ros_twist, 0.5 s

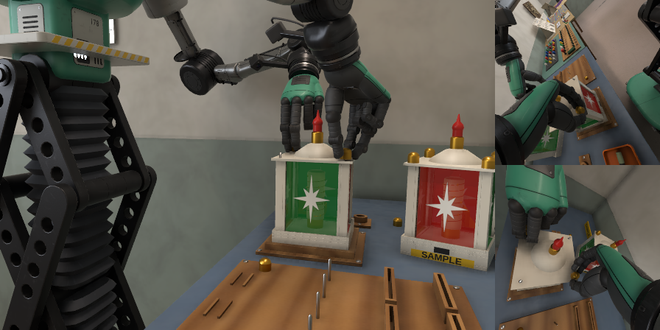R 474 26 974, -7 -2 -100, 53 84 -6, 17, tips 14 31 124, 24 63 125, 6 63 125, -10 42 56, -22 40 52. L 371 131 972, 3 -2 -100, -9 100 -3, 16, tips 15 -31 124, 23 -62 125, 7 -63 125, -10 -42 56, -22 -41 52. Base. Camera 523 -604 1028, -31 94 -13, 95 31 0

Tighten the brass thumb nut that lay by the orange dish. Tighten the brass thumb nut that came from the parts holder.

right_twist: {linear: {x: 0.002, y: -0.002, z: -0.001}, angular: {x: 0.03, y: -0.04, z: 1.84}}
right_gripper: {position: 0.011}
right_thumb: {thumb_x: 0.003, thumb_y: 0.008, thumb_z: 0.000}
right_index: {index_x: 0.000, index_y: -0.006, index_z: 0.000}
right_middle: {middle_x: 0.000, middle_y: -0.009, middle_z: -0.002}
right_ring: {ring_x: 0.001, ring_y: -0.003, ring_z: 0.019}
right_little: {little_x: 0.000, little_y: -0.002, little_z: 0.016}
left_twist: {linear: {x: -0.002, y: -0.003, z: 0.000}, angular: {x: 0.00, y: 0.02, z: 1.85}}
left_gripper: {position: 0.010}
left_thumb: {thumb_x: 0.000, thumb_y: -0.007, thumb_z: 0.000}
left_index: {index_x: 0.000, index_y: 0.004, index_z: 0.000}
left_middle: {middle_x: 0.000, middle_y: 0.007, middle_z: 0.000}
left_ring: {ring_x: 0.000, ring_y: 0.003, ring_z: 0.020}
left_little: {little_x: 0.002, little_y: 0.003, little_z: 0.016}
cmd_vel: {linear: {x: 0.000, y: 0.000}, angular: {z: 0.000}}
